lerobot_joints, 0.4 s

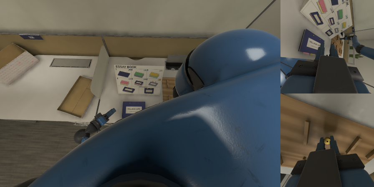R joints 74 27 56 0 -83 -67, 218 -710 797, 0 -1 -100, -13 -99 1, 20. L joints 6 -31 130 62 -82 -16, 312 43 981, 29 -85 -44, -35 -53 77, 21. Torso joints 733. Base. Head -34 66. Camera 79 -34 1635, 33 -22 -92, -56 -83 0
{"right_j1.pos": 74.4, "right_j2.pos": 27.4, "right_j3.pos": 56.3, "right_j4.pos": -0.1, "right_j5.pos": -83.3, "right_j6.pos": -66.7, "right_grip.pos": 22, "left_j1.pos": 5.7, "left_j2.pos": -30.5, "left_j3.pos": 129.8, "left_j4.pos": 61.6, "left_j5.pos": -82.2, "left_j6.pos": -15.9, "left_grip.pos": 22, "t1.pos": 733.2, "forward.pos": 0.0, "left.pos": 0.0, "turn_left.pos": 0.0, "pan.pos": -34.0, "tilt.pos": 66.5}

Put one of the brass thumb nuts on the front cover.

{"right_j1.pos": 71.5, "right_j2.pos": 18.6, "right_j3.pos": 75.0, "right_j4.pos": 0.0, "right_j5.pos": -93.8, "right_j6.pos": -78.4, "right_grip.pos": 0, "left_j1.pos": 5.6, "left_j2.pos": -30.5, "left_j3.pos": 129.8, "left_j4.pos": 61.6, "left_j5.pos": -82.2, "left_j6.pos": -15.8, "left_grip.pos": 22, "t1.pos": 733.2, "forward.pos": 0.0, "left.pos": 0.1, "turn_left.pos": 0.0, "pan.pos": -33.9, "tilt.pos": 66.4}
